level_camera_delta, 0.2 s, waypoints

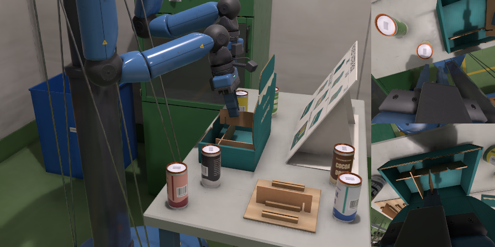R 132 479 1112, 24 97 -9, 35 0 94, 2. L 133 435 1313, 1 100 -6, -74 -3 -67, 22. Base. Camera 1447, -1 42 91, 100 2 0

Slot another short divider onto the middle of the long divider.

R502507497500500500498 L500500500 B500500500
